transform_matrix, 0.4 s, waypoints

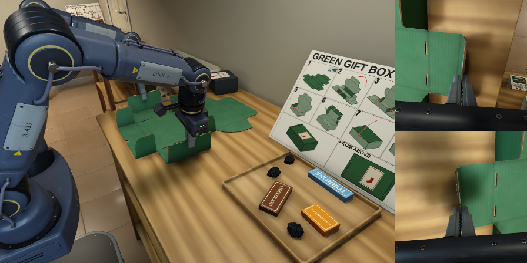R 520 -188 61, 0 21 -98, 0 98 21, 2. L 521 232 61, -1 -21 -98, 0 98 -21, 2. Base. Camera 251 -764 478, 39 76 -52, 87 -49 -6
right matrix: -1.000 0.002 0.000 0.520 0.002 0.978 0.210 -0.188 0.001 0.210 -0.978 0.061; gripper: 0.002
left matrix: -1.000 -0.002 -0.005 0.521 -0.001 0.977 -0.211 0.232 0.005 -0.211 -0.977 0.061; gripper: 0.002
base: 0.000 0.000 0.000

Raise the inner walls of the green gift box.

right matrix: -1.000 0.001 -0.002 0.521 0.000 0.983 0.186 -0.209 0.002 0.186 -0.983 0.068; gripper: 0.001
left matrix: -1.000 -0.001 0.002 0.521 -0.001 0.983 -0.186 0.205 -0.002 -0.186 -0.983 0.068; gripper: 0.001
